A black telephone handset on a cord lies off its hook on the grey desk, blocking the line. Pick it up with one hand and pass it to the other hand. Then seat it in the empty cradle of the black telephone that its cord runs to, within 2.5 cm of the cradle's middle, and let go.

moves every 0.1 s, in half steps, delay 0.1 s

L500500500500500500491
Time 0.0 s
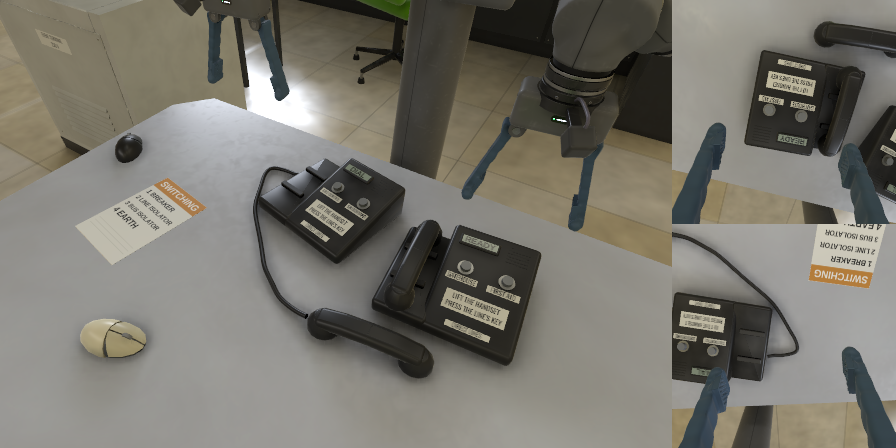C545 R463592425500600500410500544124e421541496 L563599353500600500410500544124e637550390

L491504495500506500500
L474512488498516499479
L457522479496530499500
L444528473494542498488
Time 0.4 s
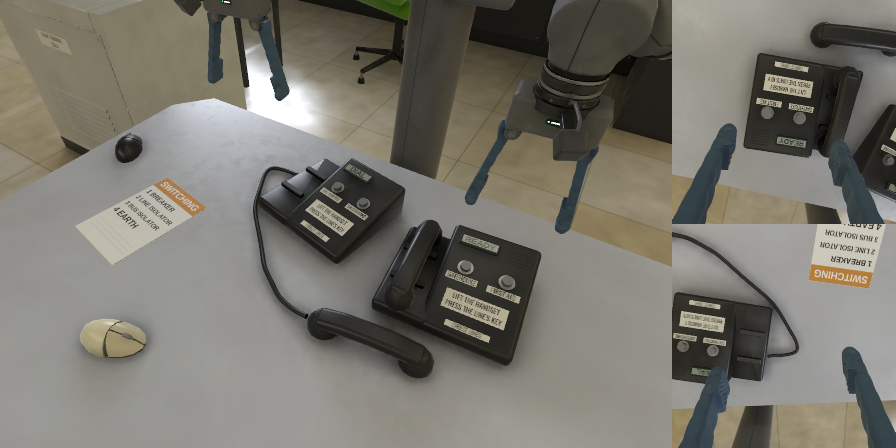C545 R463592425500600500410500544124e421541496 L561600352500600500412500548103e635550389

L440532469491552498500
L435534468491560498488
L437534469489564498500
L438534470489564498488
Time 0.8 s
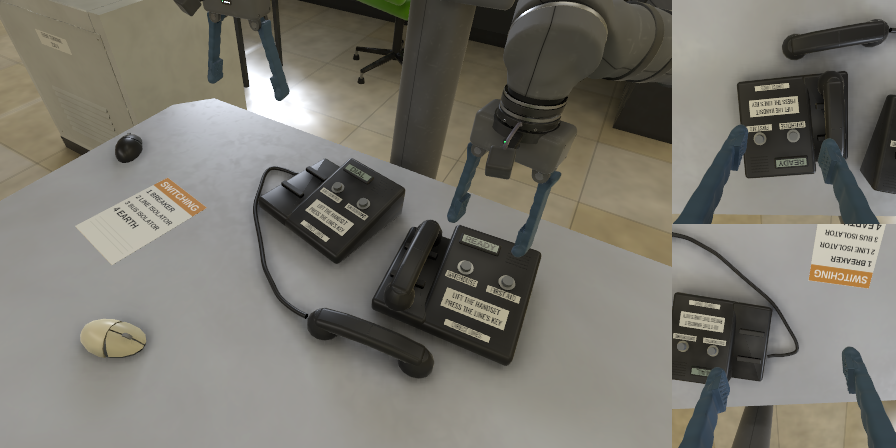C545 R463592425500600500410500544124e421541496 L551605347501600496430503572080e624555389

L441534470489564498500
L441534470489564498488e440536514
L444534470489566498500
L444536473489566498500
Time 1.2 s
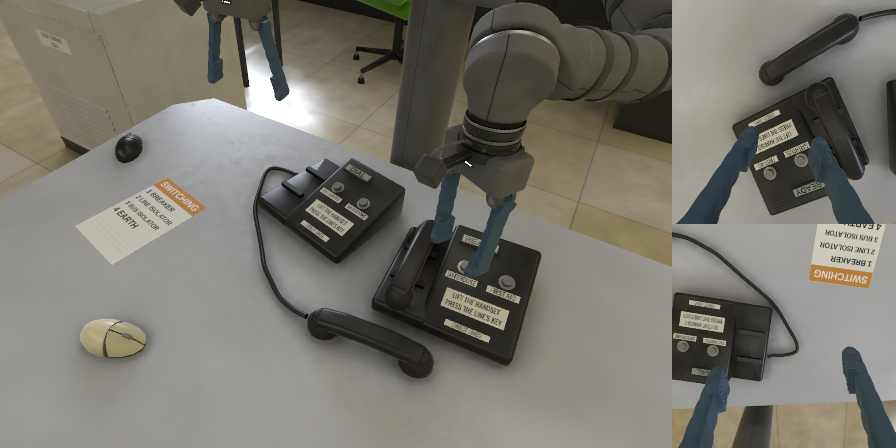C545 R463592425500600500410500544124e421541496 L541611342500600491461509592057e613560390

L446538471489566498500
L446540471489564498500
L446546471489564498500
L445550468489564498500
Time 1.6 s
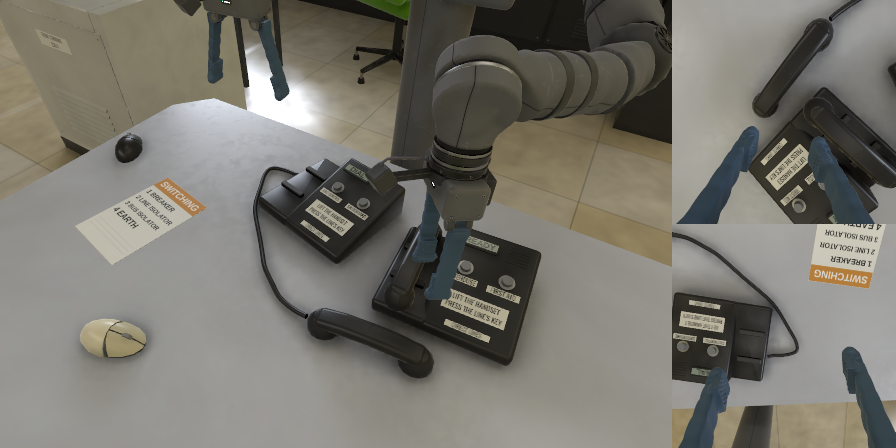C545 R463592425500600500410500544124e421541496 L531618337496599486502514599057e602565393

L448554471490562499500
L454556471490556499500
L466556475492544501500
L475552480494530500500
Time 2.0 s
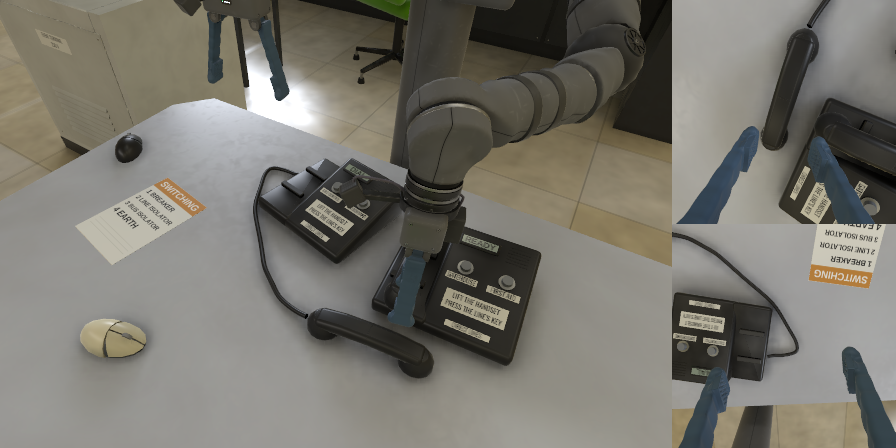C545 R463592425500600500410500544124e421541496 L524626333493598484531518593057e596565394

L485538487494518500500
hold
L497508497
hold
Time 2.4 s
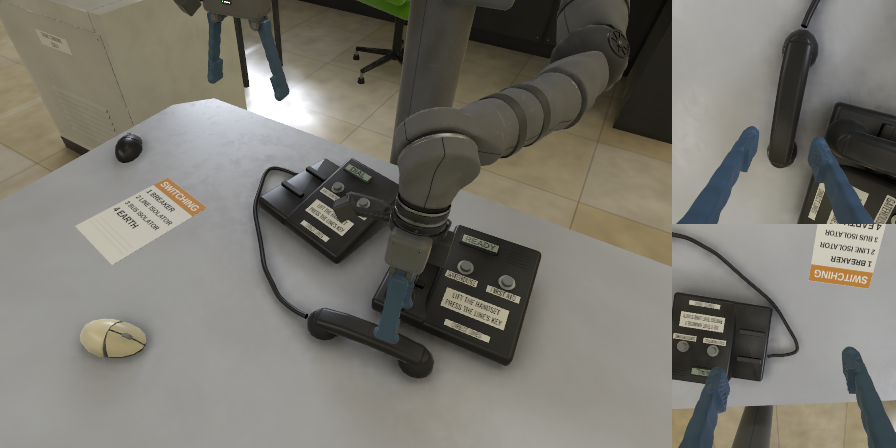C545 R463592425500600500410500544124e421541496 L522632331491598482541520589057e591566396

hold
hold
L497526495500500500491
L495554490
L493576486
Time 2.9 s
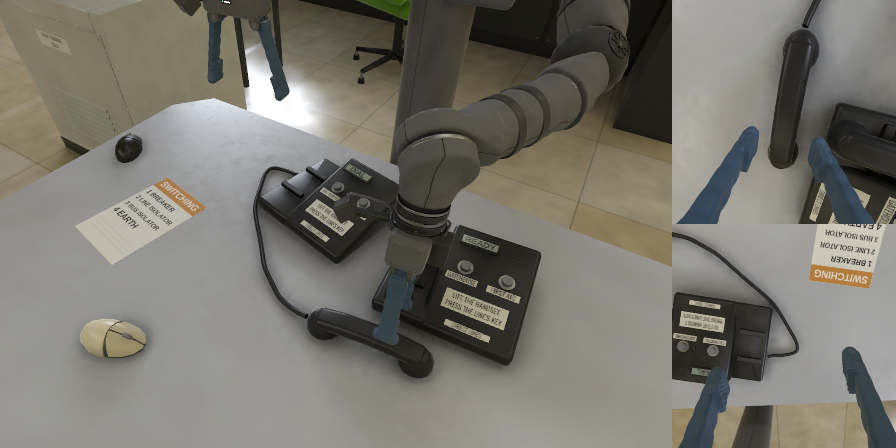C545 R463592425500600500410500544124e421541496 L521634330491598482541520589057e590567397

L495578485
L493566486
L495550490
L497530495
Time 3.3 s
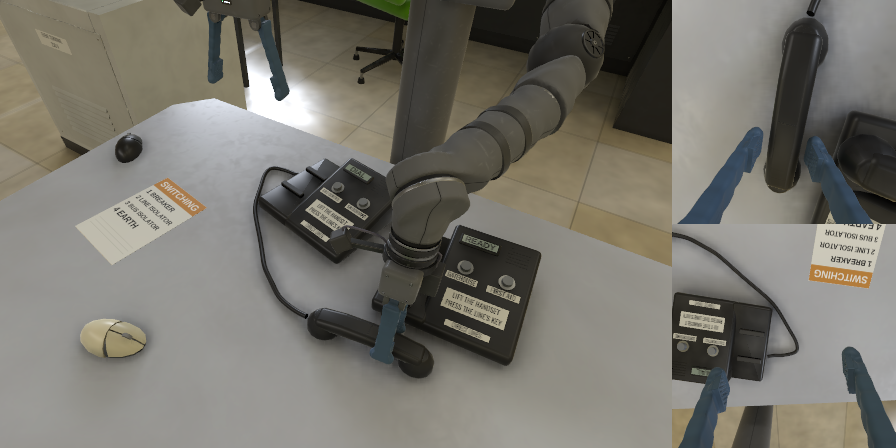C545 R463592425500600500410500544124e421541496 L520645328491598483541520589048e583567399

L498514496499498502460
L498504499500498500460
L498500499500500500468
hold
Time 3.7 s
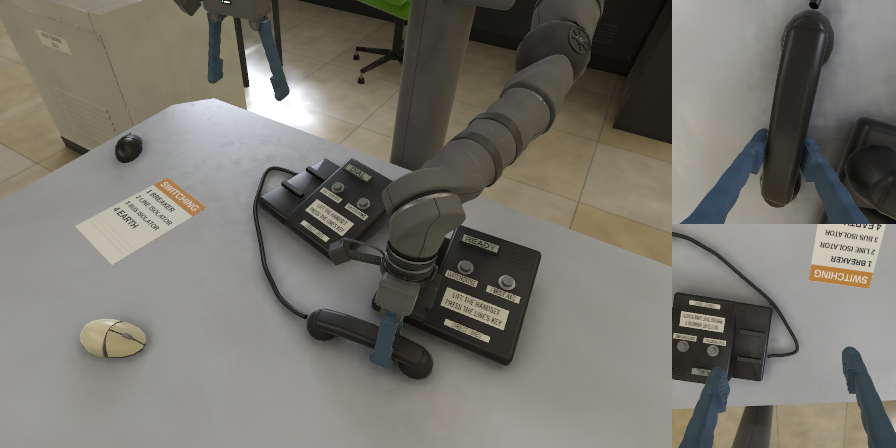C545 R463592425500600500410500544124e421541496 L520649328491598482540520589030e580566400

hold
hold
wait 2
R503498487496490499500 L500476503
R507496474493480496500 L502450507
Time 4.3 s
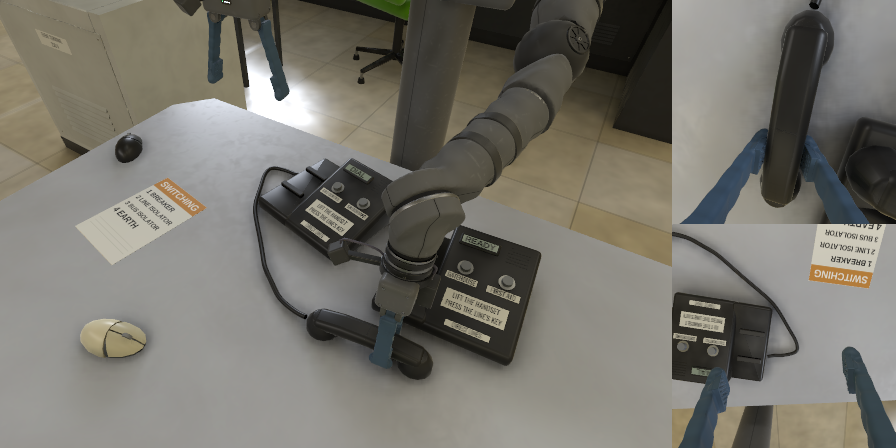C545 R463592424500600499410500543124e421541496 L520648328491598482541520589030e580566400

R510496461487468494500 L497418516500502500500
R512494452484460494500 L492398527502504501500
R512496450480454493500 L481388547502508501500e544492480
R512494447478448492488 L469388566503510500500e533488484
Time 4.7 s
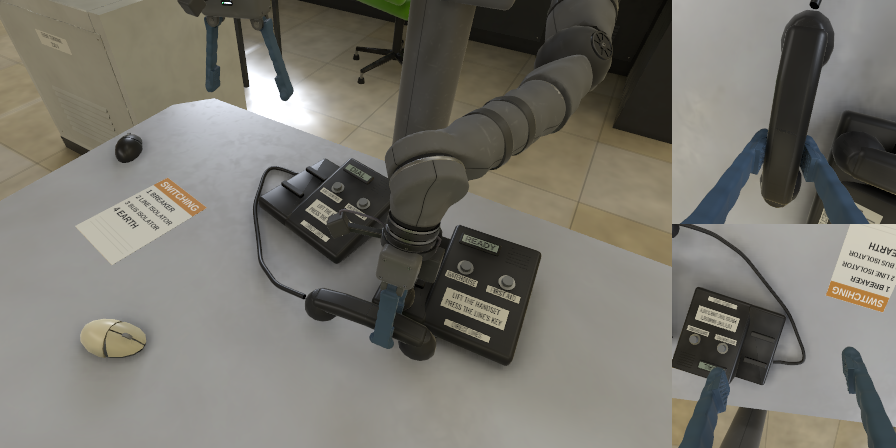C545 R464592418504600493404506526124e423544494 L519636331490598482542521588030e587567398

R513496448477446490500 L455400585503512500500
R514498451477444490475 L444414600503512500500
R515498452475444492500e518552495 L437432609503514500500
R514498454475444492488e521552492 L431448618501514498500
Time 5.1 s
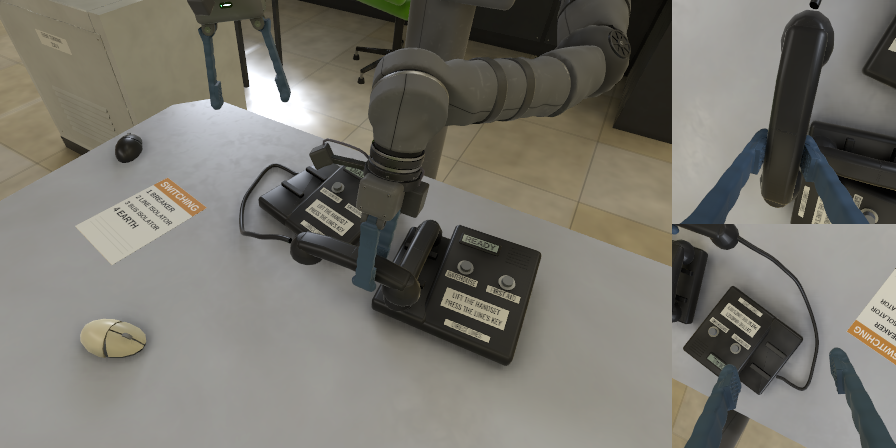C545 R467591409515597482401513490099e425553493 L511618346489598482548521585030e591566396

R514500454475444492500 L426462621501514498500
R515502455477444490487 L426472621503512500500
R518504455477444490500 L431478612503512500500
R518504455477444490500 L440484599503510500500
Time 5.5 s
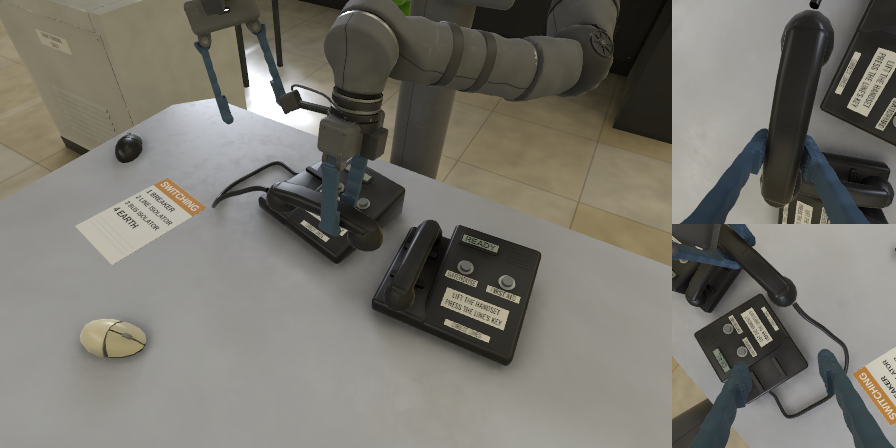C545 R470591401527593477411515457075e429561491 L499613366488598483555520581030e585567398

R519508453475446492500 L453488578
R522512453475446492500 L464494559502504501500
R523518456478450492500e540540469 L478496534
R523522462481456491500 L490498518
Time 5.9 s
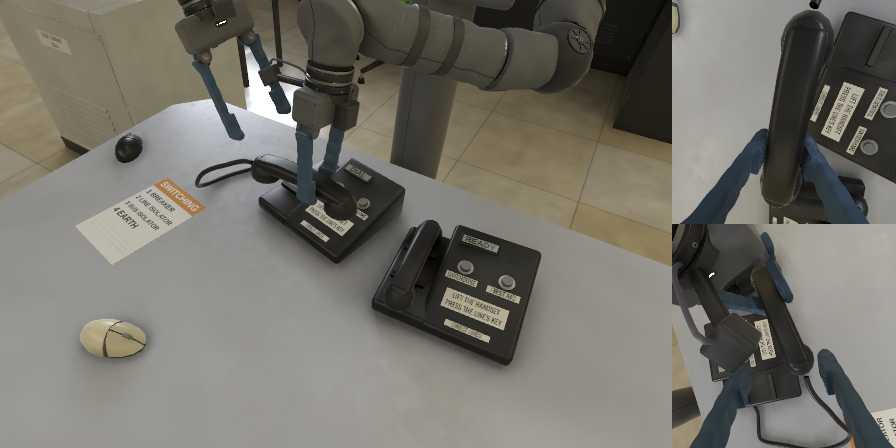C545 R473593393540588475430512430075e435567486 L492612377488598484557520580030e581567400

R523526470486468495500
R521528479491480498500
R515520486
hold
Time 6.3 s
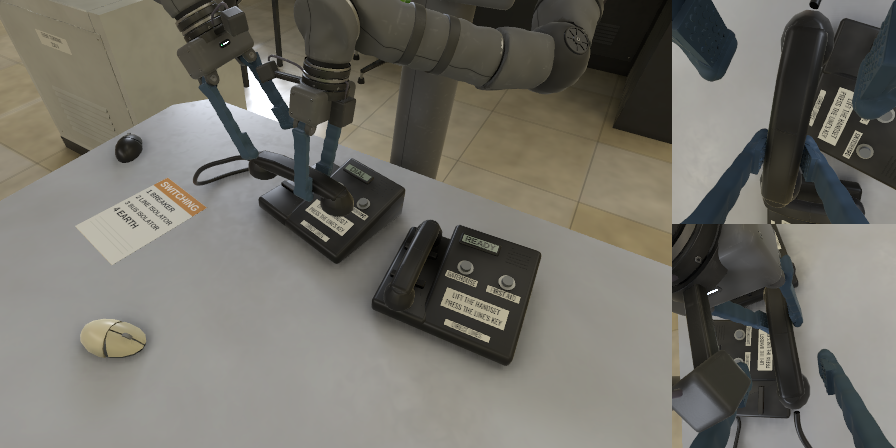C545 R476597389546586476442509419075e440571482 L492612378487598484557520580030e580567400

hold
hold
R511522494499500502482
R522544487
R531564482
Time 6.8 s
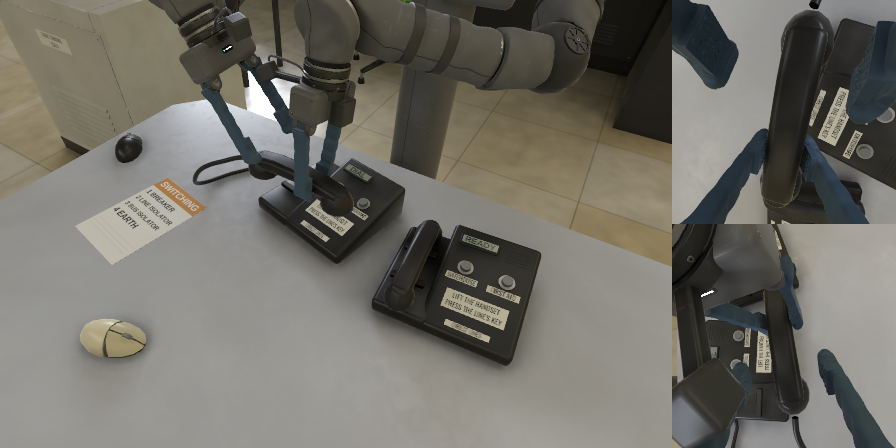C545 R477598389545586476442508419075e440572482 L492612378487598484557520580030e580567400

R533566481
R530556484
R523542488
R514524493
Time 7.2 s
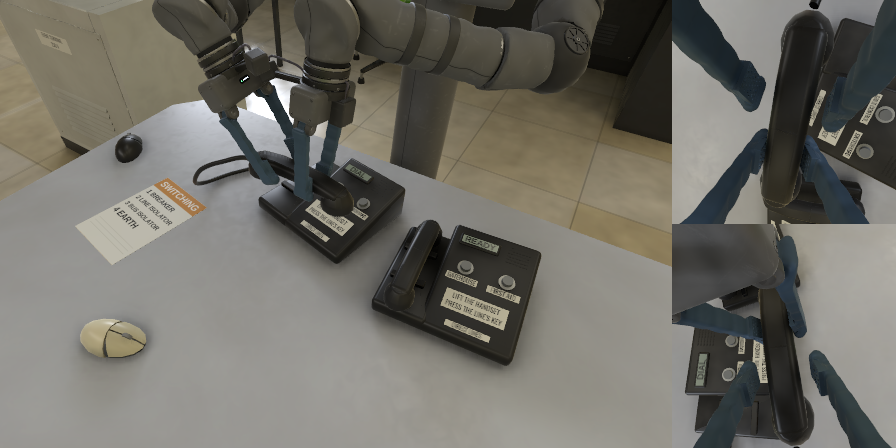C545 R482608386545586476442508419057e445577481 L492612378487598484557520580030e580567400

R505512497500500500460
R501502498500500500460
R500498500500500500460
hold
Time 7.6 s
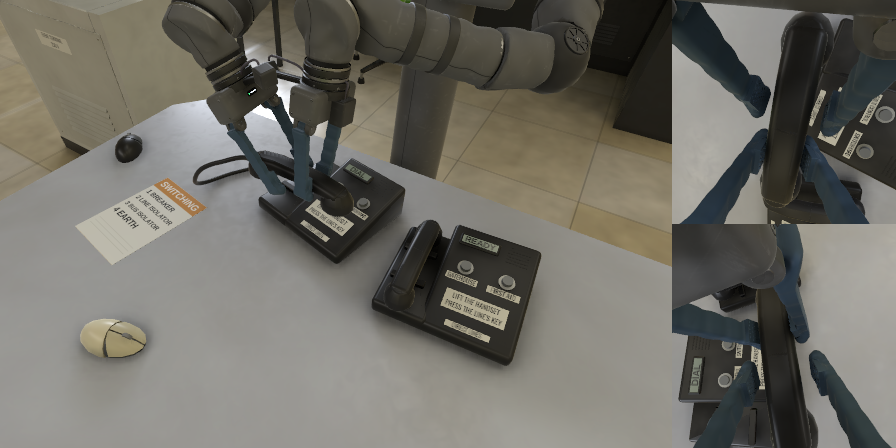C545 R484611385545586476442508419054e447579480 L492612378487598484557520580030e580567400

R499498502500500500460
R499500502498500499490
R498500499498500499490
R500500500500500500490
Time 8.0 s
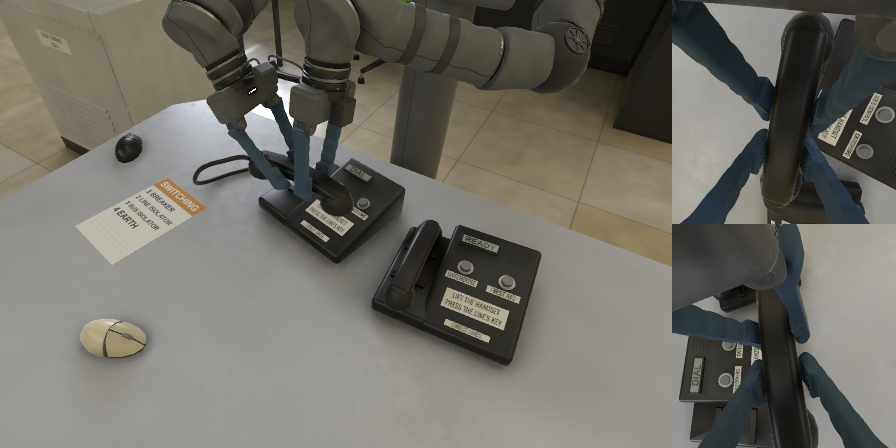C545 R484611385545586476442508419033e447579480 L492612378487598484557520580030e580567400

hold
hold
hold
hold
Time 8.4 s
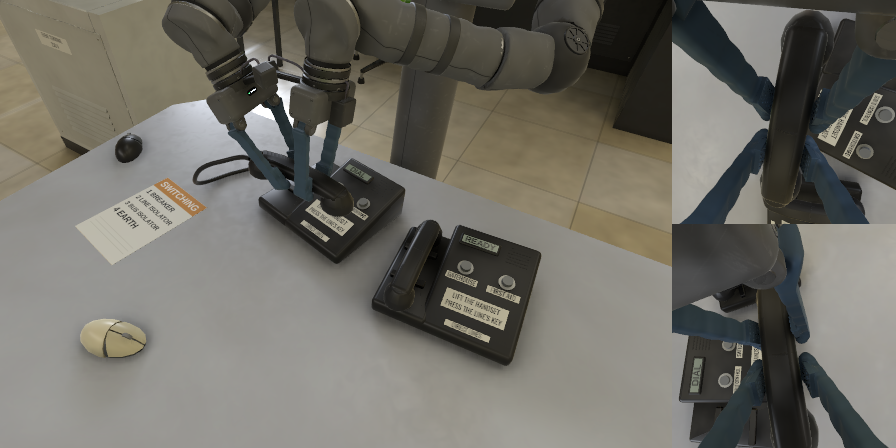C545 R484611385545586476442508419033e447579480 L492612378487598484557520580030e580567400

L500500500500500500530
hold
hold
hold
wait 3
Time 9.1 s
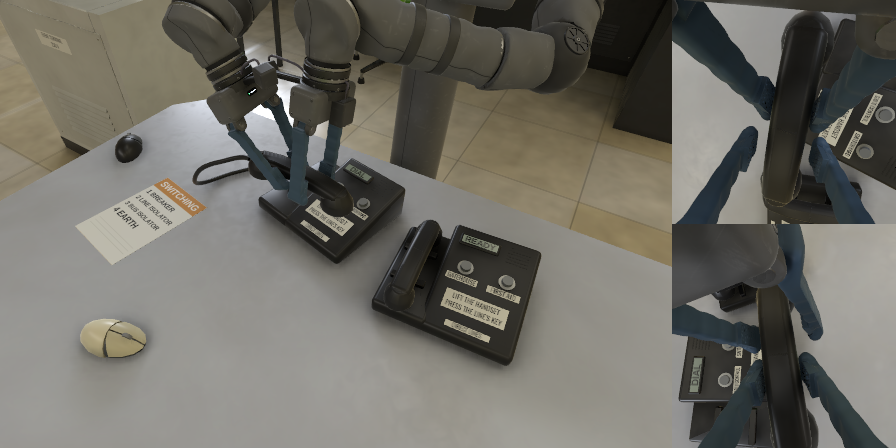C545 R484611385545586476442508419033e447579480 L492612378487598484557520580060e580567400

hold
L502488501
L506464505
R499498507498496499500 L516434509500500500520
R500498524498486499500e498504509 L529410512
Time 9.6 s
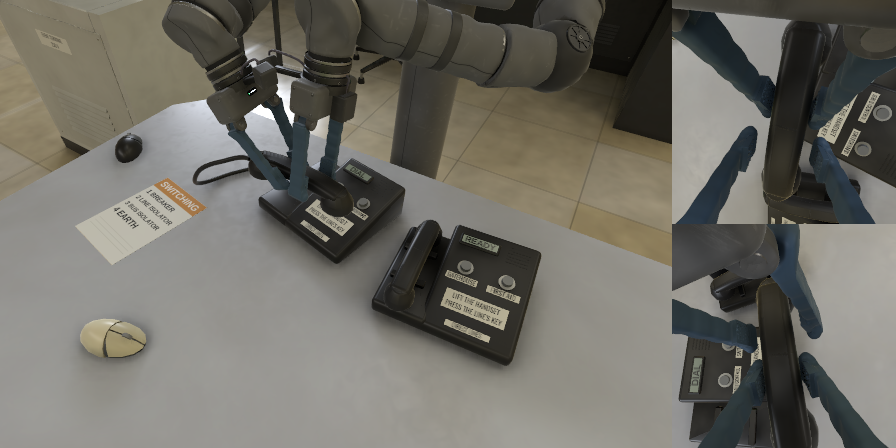C545 R484611385545586476442508419033e447579480 L492609378487598484557520580060e581566400

R500500540500472500500 L549402511
R501502554500460500500 L570406508
R501506559500450500500 L585424503
R503506564501444498500 L591446499
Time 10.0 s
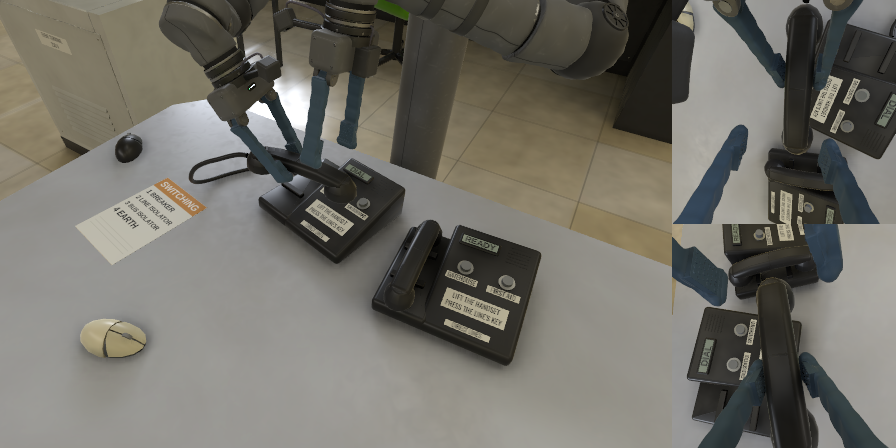C545 R484611391549586483456507411033e446579482 L500593380487598483557521579080e586558394

R503510561501440498500 L583468496
R501510559503438500500 L569484497e561490484
R500514558502438501500 L548492497
R500518555502438501500
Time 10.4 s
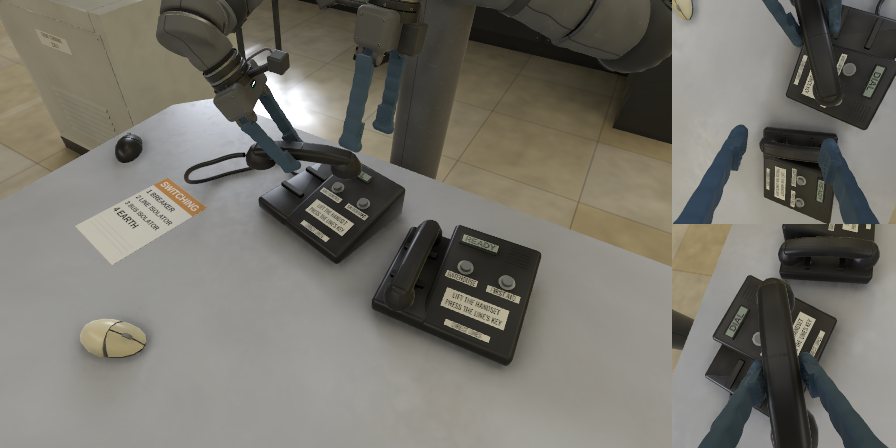C545 R484613403551586503493508401033e444576482 L514587379487598484557521580080e601553389

R499522552500438500500 L511500499
R499526550501438498500e509494484
R500532548501438498500e507492482
R500536545500438500500e503484481
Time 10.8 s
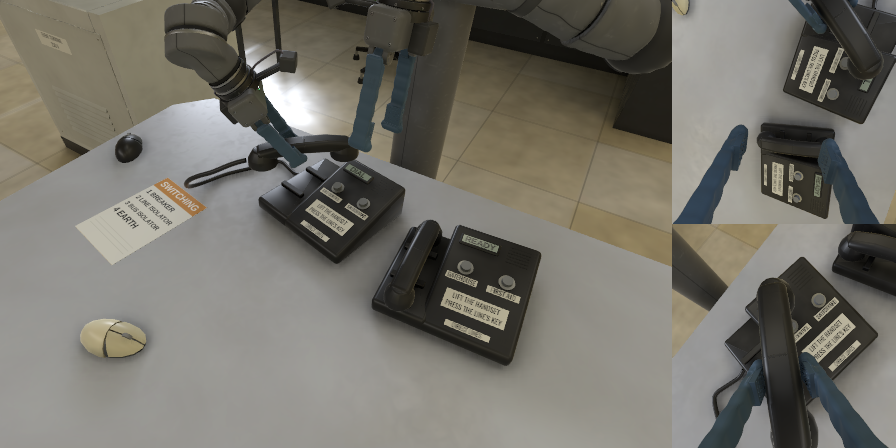C545 R484617410548586519524508403033e444575480 L516587379487598484557520580080e602553389

R497544540500438500500e501478480
R497550537500438500500e507484477
R496558531500442500500e513494479
R497562524500452500500e520506483
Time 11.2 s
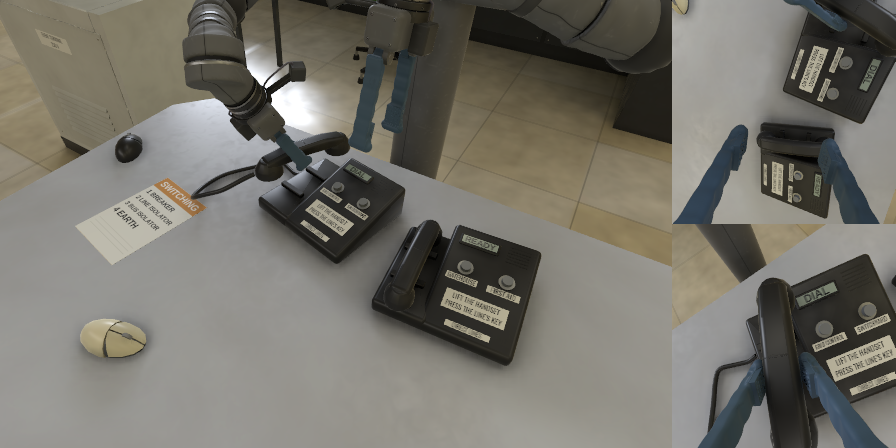C545 R484625417538586535557508418033e445573477 L516587379487598484557520580080e602553389

R498562517500466500500
R499558510
R500544506
hold
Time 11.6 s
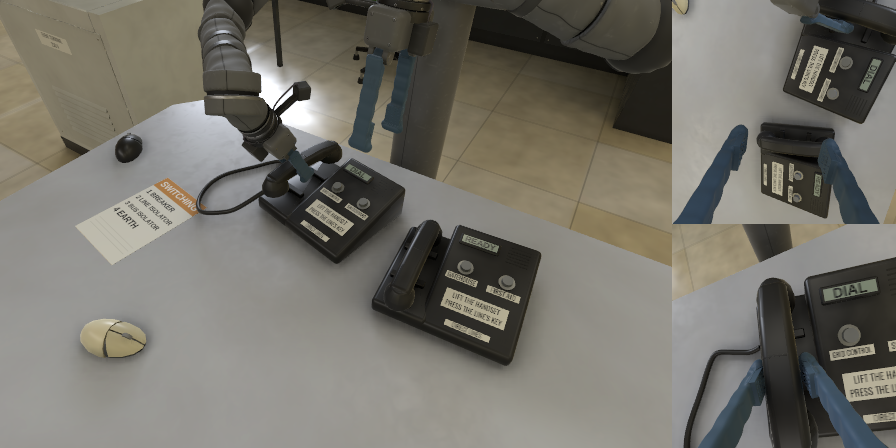C545 R484636420531585542571508431033e449576475 L516587379487598484557520580080e602553389

hold
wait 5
R498498499
hold
hold
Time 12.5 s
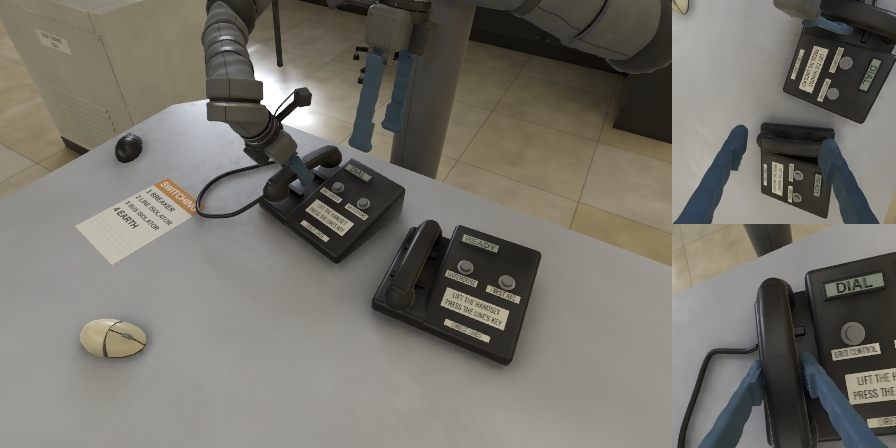C545 R484637420531586541571508430033e449577475 L516587379487598484557520580080e602553389

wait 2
R500504500
R500508500501498498500
R498512499503498497500
R500512497
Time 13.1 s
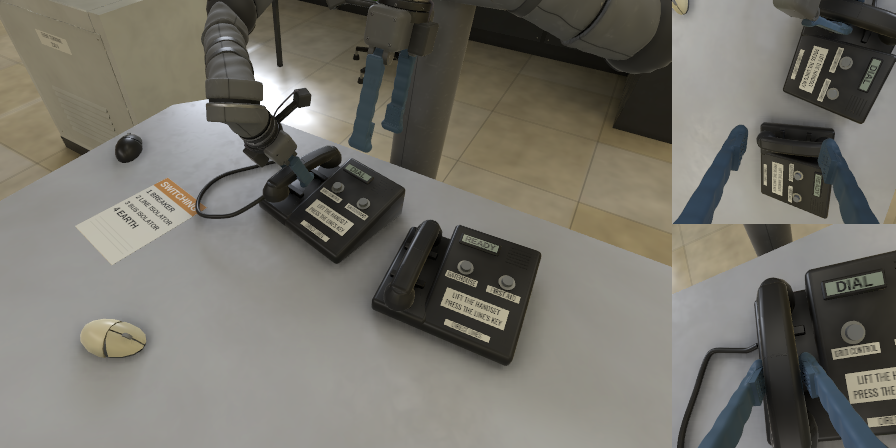C545 R484637420531585542572508431033e450577475 L516587379487598484557520580080e602553389

R500512497
R500512500
R500512500
R500512500
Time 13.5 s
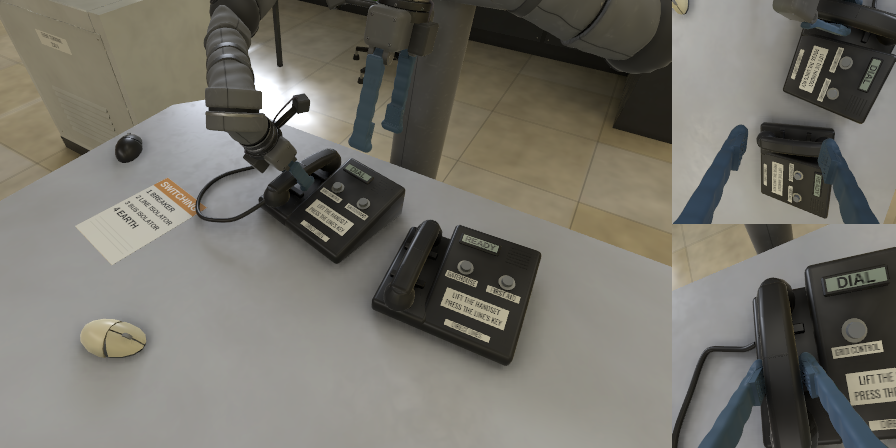C545 R484640420532585543572508431033e451578474 L516587379487598484557520580080e602553389

R500500500
hold
hold
hold
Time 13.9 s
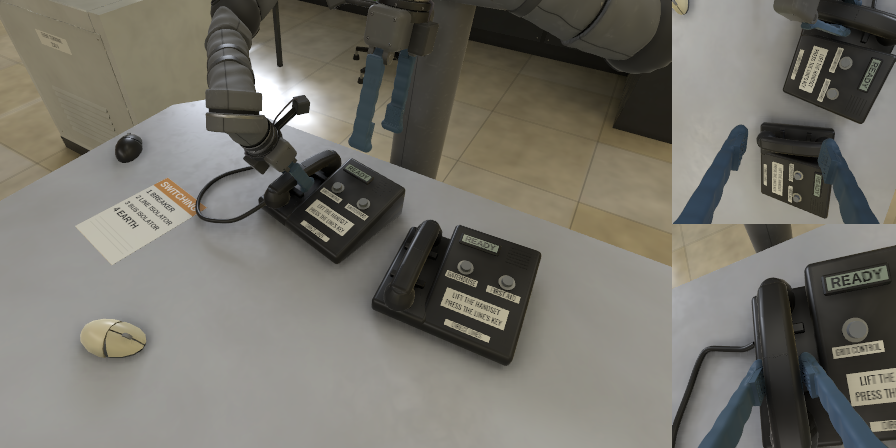C545 R484640420532585543572507431033e452578474 L516587379487598484557520580080e602553389

hold
hold
R500498500500500500511
hold
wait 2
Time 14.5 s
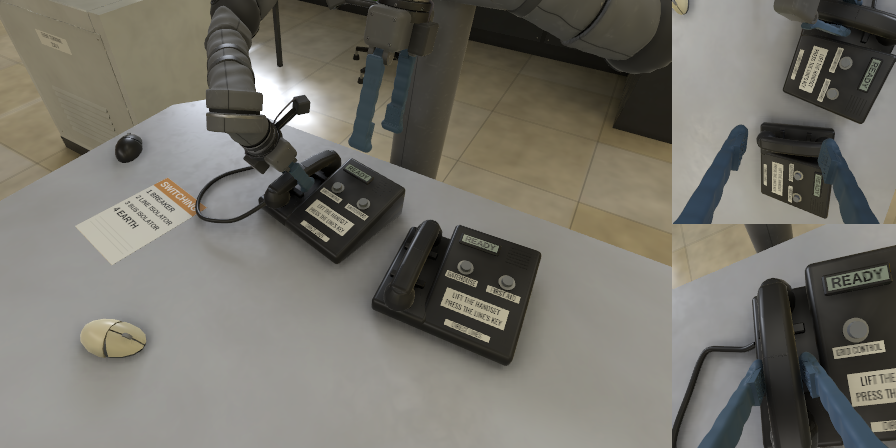C545 R484640420532585543572508431042e451578475 L516587379487598484557520580080e602553389

hold
R498482499
R498458493
R496424489
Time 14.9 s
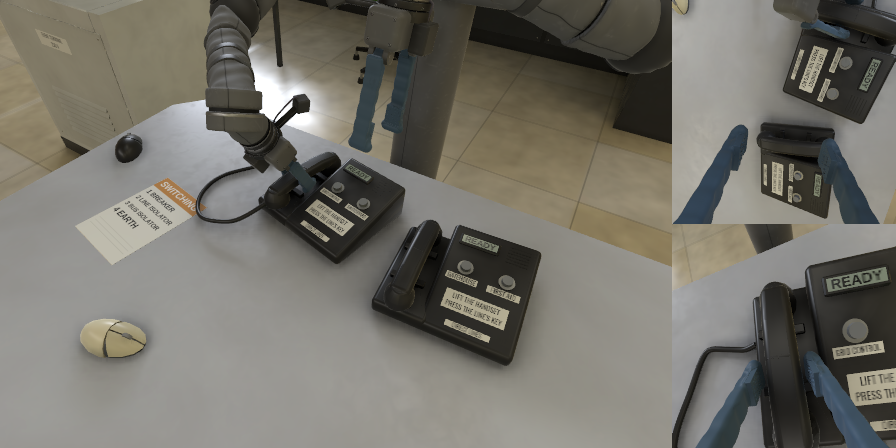C545 R484639420532585543572508431045e451578474 L516587379487598484557520580080e602553389

R496398486e460420479
R498390487
R496394489503500500535
R499414492
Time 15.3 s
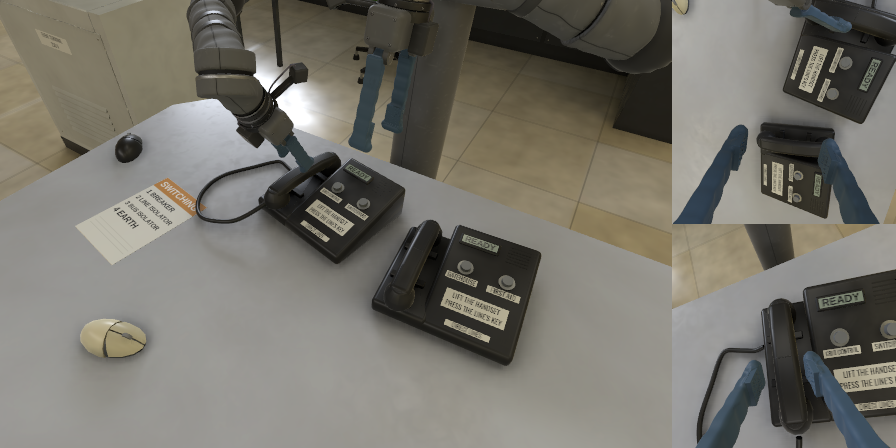C545 R483621417531585542572508431045e444564471 L516587379487598484557520580080e602553389

R498432493e481436486
R500456497e485452492
hold
hold
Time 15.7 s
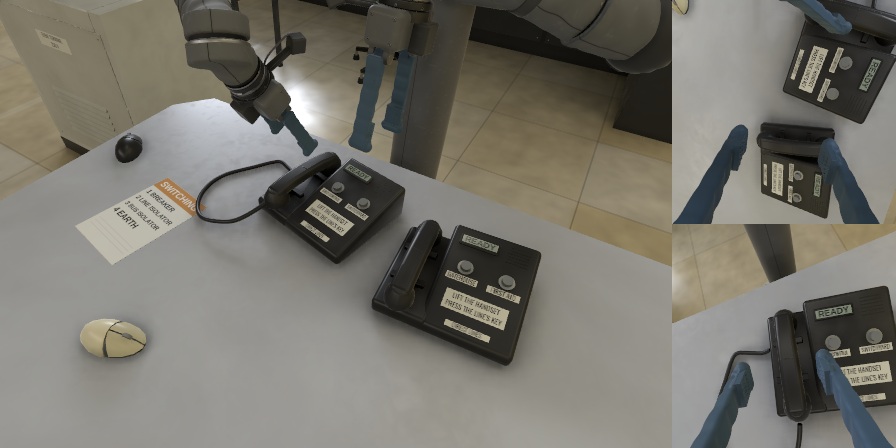C545 R483611417531585543572508431080e442555469 L516587379487598484557520580080e602553389

R500500500500500500500
hold
hold
hold
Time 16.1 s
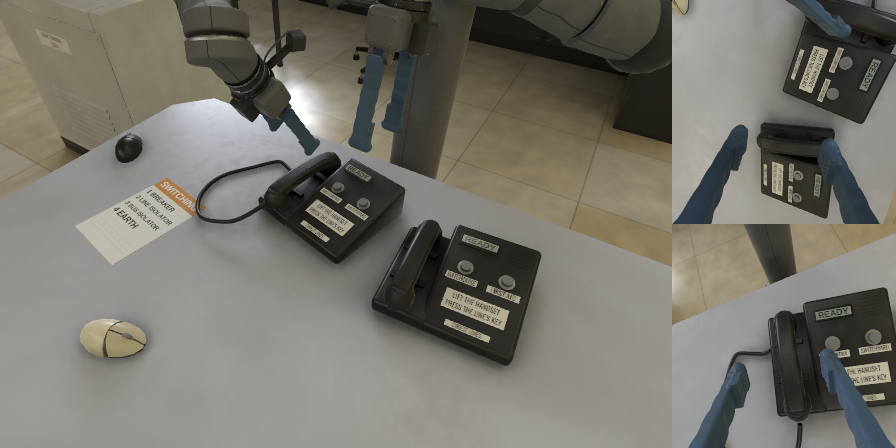C545 R483611417531585543572508431080e441555469 L516587379487598484557520580080e602553389

hold
hold
hold
hold
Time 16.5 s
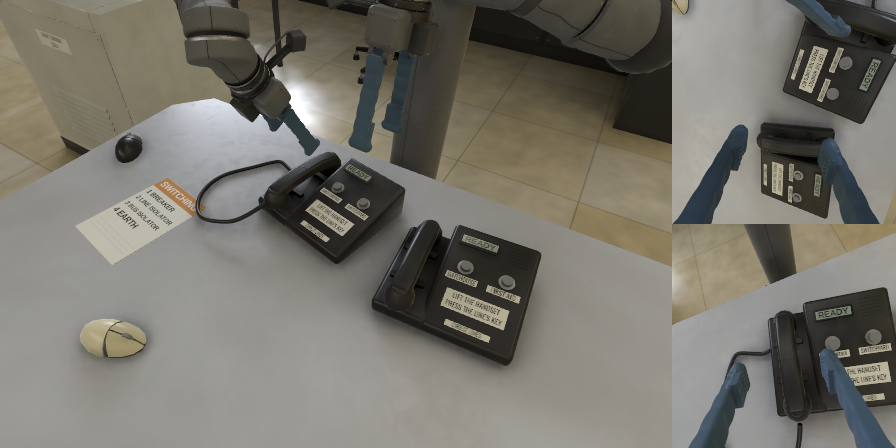C545 R483611417531585543572508431080e441555469 L516587379487598484557520580080e602553389

hold
hold
hold
hold
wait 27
done
